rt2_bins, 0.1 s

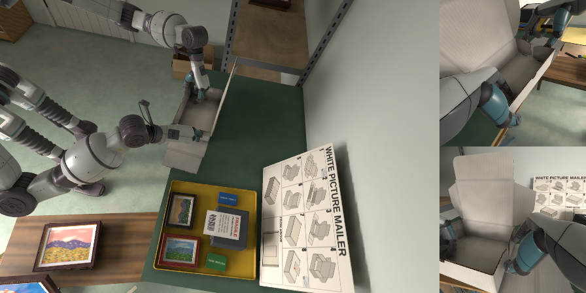R 728 -54 905, 22 53 -82, 97 -11 20, 33, tips 22 22 153, 22 95 155, 9 54 93. L 684 166 879, -33 -10 -94, -79 57 22, 31, tips 21 -22 154, 22 -92 154, 8 -54 92. Base. Camera 818 -557 1692, 4 51 -86, 98 14 12

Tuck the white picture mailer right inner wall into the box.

0 123 120 131 120 122 132 185 128 128 128 128 128 128 128 128 128 128 128 128 128 128 128 151 128 128 128 128 128 128 128 128 128 128 128 128
